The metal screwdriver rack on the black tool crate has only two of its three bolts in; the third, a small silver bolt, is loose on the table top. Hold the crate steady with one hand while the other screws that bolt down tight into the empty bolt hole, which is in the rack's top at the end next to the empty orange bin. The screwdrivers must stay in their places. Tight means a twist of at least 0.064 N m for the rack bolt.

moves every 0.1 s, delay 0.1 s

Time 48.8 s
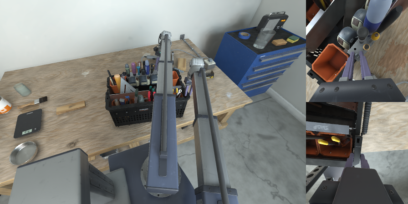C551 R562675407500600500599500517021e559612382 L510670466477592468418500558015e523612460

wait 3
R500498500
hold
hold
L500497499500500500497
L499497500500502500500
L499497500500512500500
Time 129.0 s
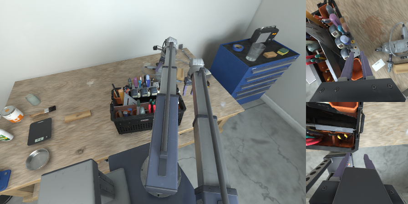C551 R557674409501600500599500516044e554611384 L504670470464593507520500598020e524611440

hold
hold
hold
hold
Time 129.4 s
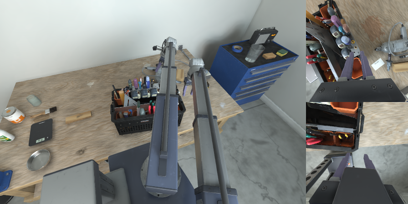C551 R559677407501600500599500515044e556614382 L508673468465593507521500598020e527614438

hold
hold
hold
hold
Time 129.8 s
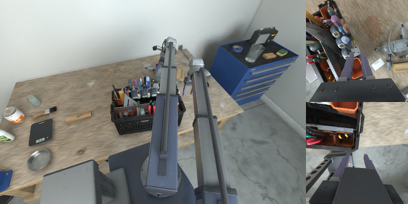C551 R562672408501600500599500517044e559609383 L509668468465593507519500598020e529609439

hold
hold
hold
hold
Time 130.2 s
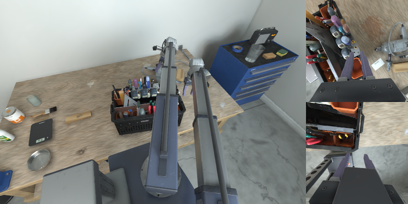C551 R562672408501600500599500517044e559609383 L509668468465593507519500598020e529609439

done
